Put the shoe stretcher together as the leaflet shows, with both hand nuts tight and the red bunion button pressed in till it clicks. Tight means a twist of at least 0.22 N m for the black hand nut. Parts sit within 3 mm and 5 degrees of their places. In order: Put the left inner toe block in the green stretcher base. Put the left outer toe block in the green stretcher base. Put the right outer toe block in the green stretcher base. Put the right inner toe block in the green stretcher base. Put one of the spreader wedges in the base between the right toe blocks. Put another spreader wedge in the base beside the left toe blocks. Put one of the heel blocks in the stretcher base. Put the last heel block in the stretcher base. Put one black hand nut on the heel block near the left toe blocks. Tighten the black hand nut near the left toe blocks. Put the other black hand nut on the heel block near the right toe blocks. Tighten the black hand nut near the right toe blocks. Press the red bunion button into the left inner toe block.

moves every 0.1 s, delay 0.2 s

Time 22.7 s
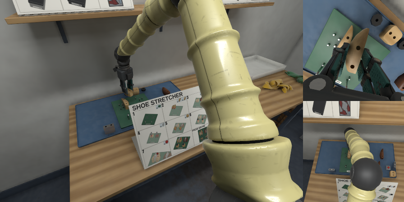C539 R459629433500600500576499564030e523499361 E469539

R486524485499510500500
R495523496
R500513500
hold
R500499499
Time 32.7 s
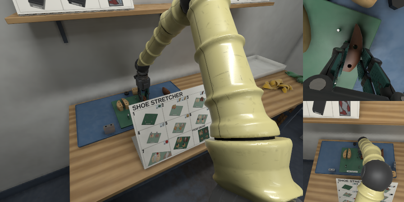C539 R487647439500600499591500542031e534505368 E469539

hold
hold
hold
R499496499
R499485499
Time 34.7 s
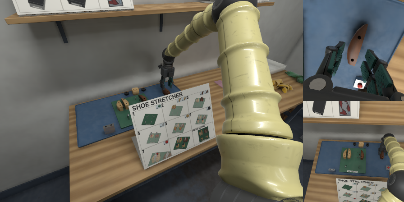C539 R527641464499600500592501539049e560513372 E469539

hold
hold
R499499499
R498499499
hold
hold
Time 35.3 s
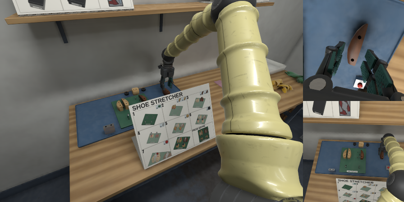C539 R527641464500600500592500539049e560513372 E469539

hold
R500509499
R500519499
R500522500
R500517501
R499509499
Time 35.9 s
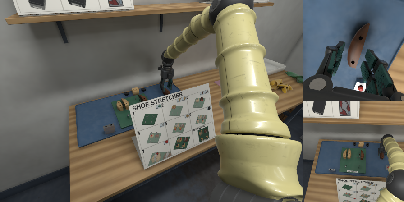C539 R527645464500600500592500539049e559515374 E469539

hold
hold
R500499500
R500500500500500500460
R500500500500500500460
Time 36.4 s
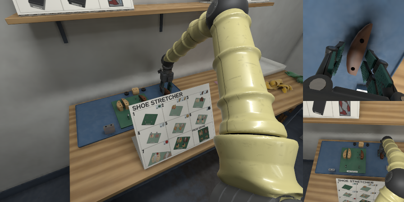C539 R527650464500600500592500539049e558517375 E469539

R500499499500500500460
R500499499500500500463
hold
R499499500
R499497499e503499499
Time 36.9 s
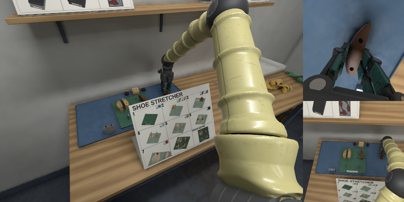C539 R527650464500600500592500539030e558518375 E469539

R496487497e503493495
R490476494
R475470486
R461470478
R453475473500499500500
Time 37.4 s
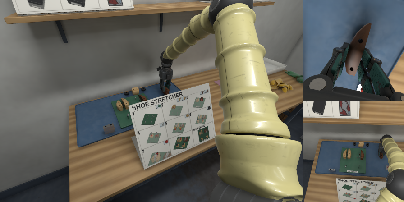C539 R524643462500600500592500539030e558514373 E469539

R450480471500498500500
R450485471e474482488
R449488471e474485489
R448493470499499500500
R449498471
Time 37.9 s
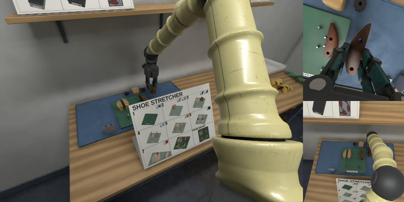C539 R498632448500600500591500540030e545501365 E469539

R457509476500499501500
R469519483
R485523491
R496522497
R500512500
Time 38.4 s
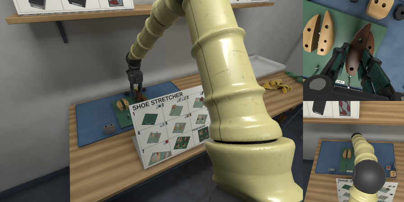C539 R475637435500600500591500542030e529498362 E469539

R500503500
hold
hold
hold
hold
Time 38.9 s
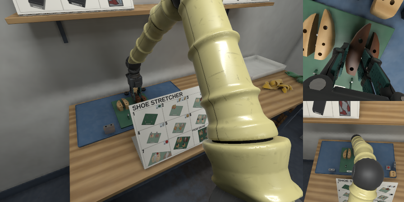C539 R475641435500600500591500542030e527501364 E469539

R501500500
hold
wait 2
R500502500500500499500
R500504501
R500505501
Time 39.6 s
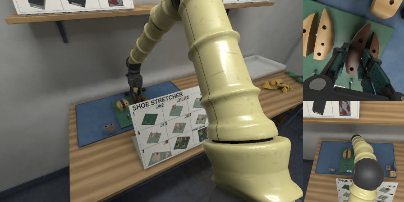C539 R475641435500600500591500542030e527501364 E469539

R500505501
R500506500
R500508499
R500509499
R500507500
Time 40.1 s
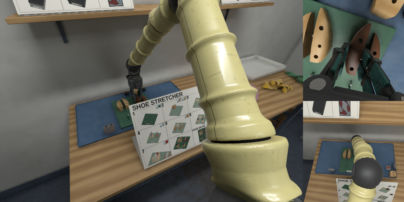C539 R475645436500600500591500542030e526503365 E469539

R500503500
R500501500
hold
hold
R500501500500500500510
R500501500500500500509
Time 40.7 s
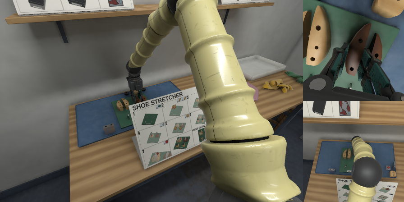C539 R475647435500600500591500542030e525504366 E469539

hold
hold
R500493500
R500480500e507490494
R510470502e517484491
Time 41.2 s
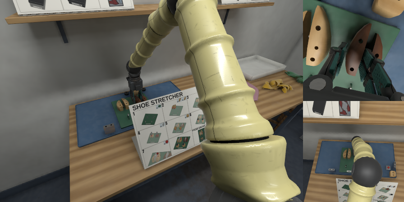C539 R475647435500600499591500542039e525504366 E469539

R529468505500501500500e528482491
R545474509500502500500e536485493
R554483511500502500500e540490495
R557490512500502500500
R558492512500502499500
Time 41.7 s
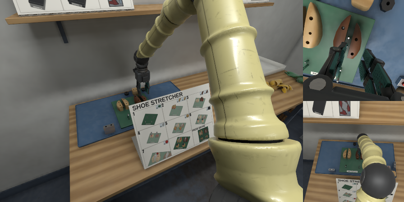C539 R490633439500600500592500540039e536497362 E469539

R558494511500502499500
R558496511500502500500
R559498512500502500500e540504499
R559499512500502499500e538506499
R558501512500502499500
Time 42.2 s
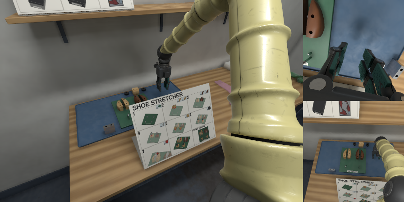C539 R522630445499600500593501537039e558495360 E469539

R557503512500502500500
R554505511500502500500
R549508510500502499500
R538511508
R525513505500501499500
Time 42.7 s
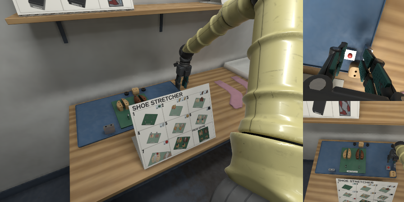C539 R553632452499600500594501533039e578500359 E469539

R513510502
R504504500
hold
hold
hold
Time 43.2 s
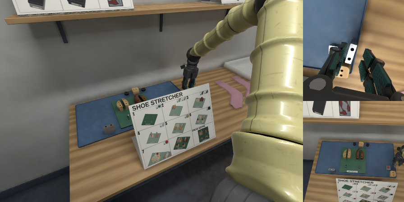C539 R564637454500600499595500532039e584505361 E469539

hold
hold
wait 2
R497508498500500500494
R496516497e500508505
R497518497
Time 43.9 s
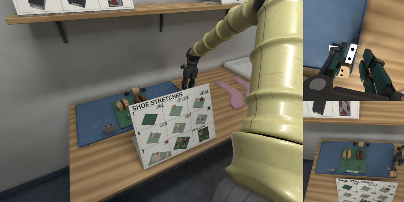C539 R563637454500600500595500532038e584505361 E469539

R499515498
R499508499
R499502500
hold
hold
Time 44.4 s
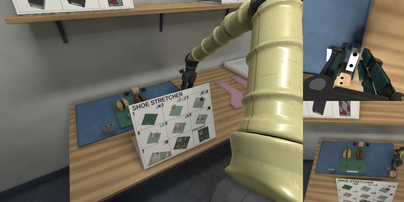C539 R562644453500600499595500532033e583508364 E469539

R500499499500500500467
hold
hold
hold
R499497500
R498485500
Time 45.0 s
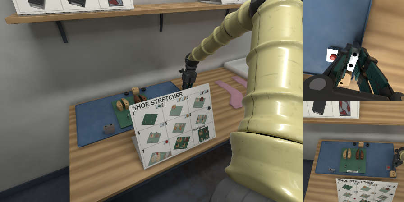C539 R563644453500600499595500532017e583508364 E469539

R494471498
R475466494
R454469491500498500500
R441476490e470482495
R437482489500498500500e469486498
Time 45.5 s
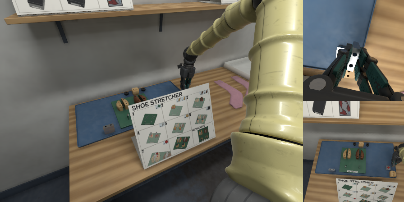C539 R555633452500600500595500532017e580502360 E469539

R438487489500497500500e467489500
R439491490500497500500e465491501
R438493489500498501500e464494500
R436494489500498501500e463495500
R436496488500497500500e462498501
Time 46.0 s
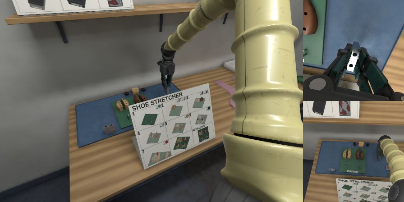C539 R521626446501600500593499537017e562495359 E469539

R438498489500497500500
R442503490500498501500
R450507492500498501500
R465511494
R480513496
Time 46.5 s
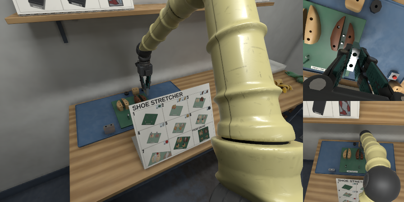C539 R488626440501600500591500541017e540493360 E469539

R492510498
hold
hold
hold
R500501500
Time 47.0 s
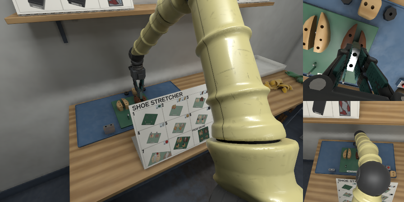C539 R480630439500600500591500542017e532497361 E469539

R500503501500500501500
R500506500
R500508500
R500509499
R500510499
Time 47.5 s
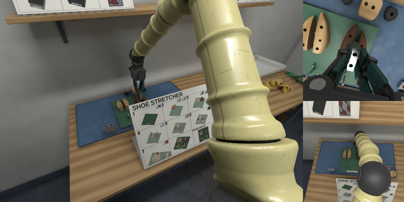C539 R480632439499600500591501542017e533497362 E469539

R500509499
R500507500
R500507500
R500508500
R500509500
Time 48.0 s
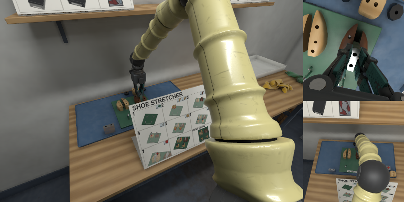C539 R480638439499600500591501542017e532500364 E469539

R499508500
R499504499
hold
hold
R500500500500500500521
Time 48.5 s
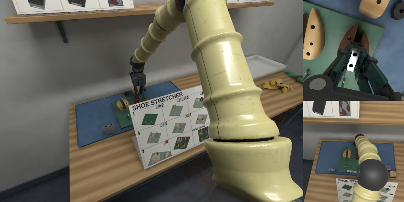C539 R480642439499600500591501542017e530502366 E469539

hold
hold
hold
R500497499
R499485499500499500500e507493496
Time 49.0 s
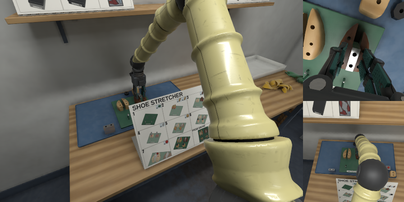C539 R480642439499600500591501542038e530502366 E469539

R497473495500497500500
R488470479500486500500
R478476462500475500500
R472484453500469499500
R471491450500467499500
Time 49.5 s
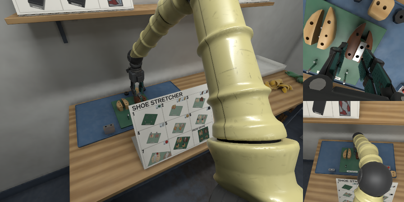C539 R476631433499600500584501555038e533497362 E469539

R471495450499466500500e502491491
R471498450499466500500e502494495
R471500450500467500500e498495496
R470502450500467500500
R470504450499466500500
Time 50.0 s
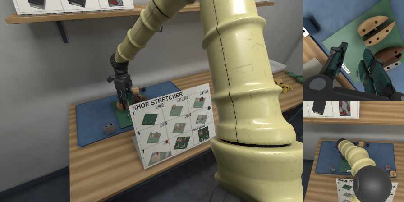C539 R461628406500600500534500594038e534489355 E469539

R471507451499467500500
R474510455499470500500
R477512461500474500500
R483514472500481501500e488509505
R490516482499489501500
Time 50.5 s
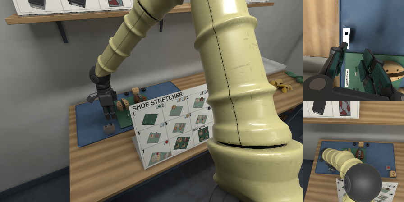C539 R445631380501600500474500597038e527488353 E469539

R496510493499495500500
R499503498
hold
hold
hold
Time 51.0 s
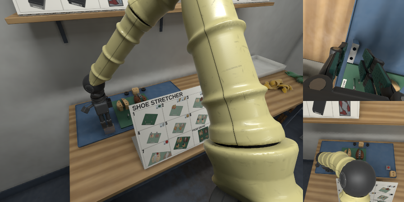C539 R441636373501600500459500591038e522491354 E469539

hold
R500500500
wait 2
R500509500500500500495
R500518500
R500520500
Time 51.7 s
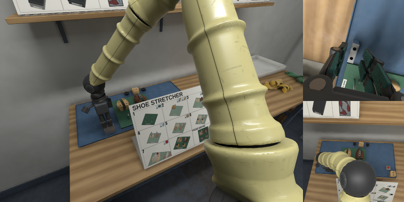C539 R441636373500600500460500591038e522491355 E469539

R500516501
R500508500
hold
hold
hold
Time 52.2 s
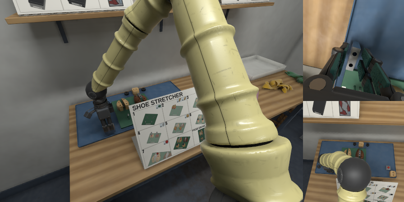C539 R442645373500600500460500591033e517495357 E469539

hold
R500500500500500500467
hold
hold
hold
R501493501500502500500
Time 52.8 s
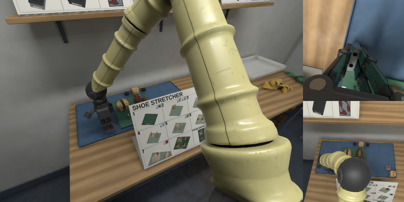C539 R441645373500600500460500591016e517495357 E469539

R501481505500505500500
R503473516500513500500
R506471530500526500500
R508475541500534500500e511492495
R509480545500537500500e506495497
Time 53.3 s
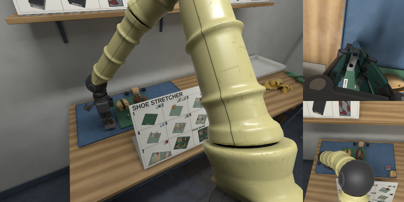C539 R442636379500600500475500597017e521491355 E469539

R509484546501539500500e499496496
R509487545501539500500e493498497
R509490545501539500500
R509493546501539500500
R509497544500537500500
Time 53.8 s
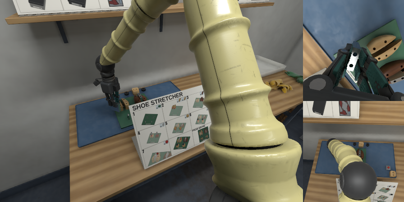C539 R448627403500600499546501589017e523489353 E469539

R508501540500533500500
R506507531501526499500
R503513519501517499500
R501512509501509500500
R501506503
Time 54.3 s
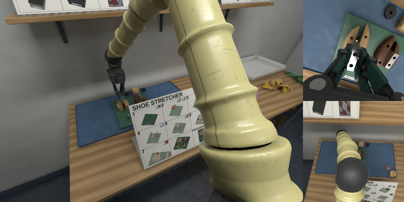C539 R452628424500600499589500546017e515493355 E469539

hold
hold
hold
hold
hold
R500498499
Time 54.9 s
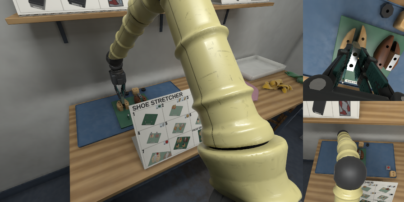C539 R452631426500600500591500542017e513496356 E469539

hold
hold
hold
R499503499500500499500
R499505499
R499507500
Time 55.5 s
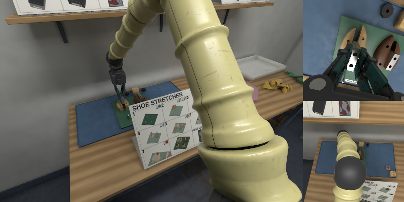C539 R452631426500600500591500542017e513495356 E469539

R500508500
R500509499
R499510499
R499509500
R500508500
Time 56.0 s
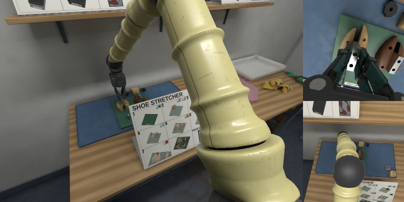C539 R452635426501600500591499542017e511497357 E469539

R500508500e501505504
R500508499e500506504
R500508499e499505503
R500508499
R500505500
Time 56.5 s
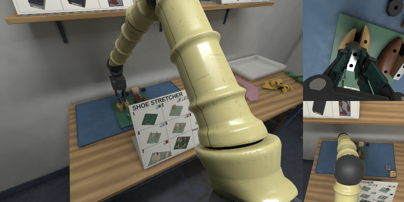C539 R452640426501600500591499542017e510500359 E469539

hold
hold
R500501500500500500540
R500501500500500500540
R500500500500500500540
R500499500500500500527
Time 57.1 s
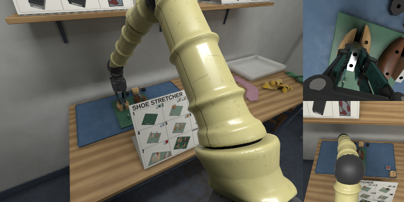C539 R452642426501600500591499542022e510502360 E469539

hold
hold
R499493500
R500480499
R512472500
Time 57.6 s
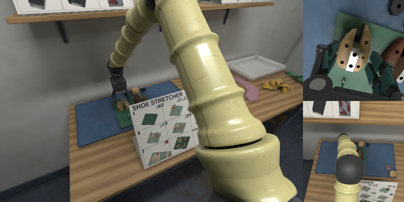C539 R452642426501600500591499542070e510502360 E469539

R532474501
R549482503
R556490503
R558495503e543489499
R558497503e543492499
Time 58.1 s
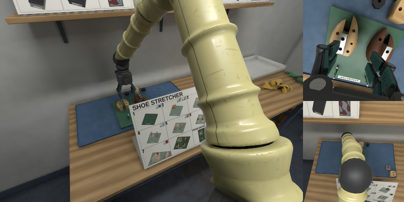C539 R465631427501600500591499542070e521493356 E469539

R558499503e541494498
R558501503
R559502503
R559502504500500500500
R559503503
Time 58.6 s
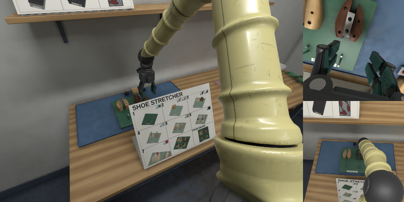C539 R497629428500600500591500542070e545488355 E469539

R559504503
R557505503e539503496
R557506503
R558507503
R557509503
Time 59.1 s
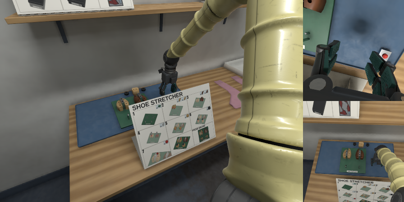C539 R530632430500600500591500542070e568489353 E469539

R553510503
R548512503e530511498
R537513502
R525514501
R513510501
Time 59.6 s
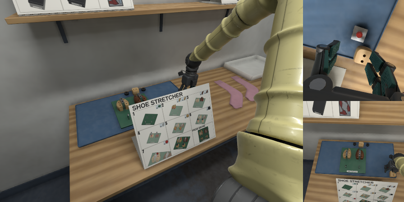C539 R560637432500600500591501542070e587494351 E469539

R504504500
hold
hold
hold
R499512499
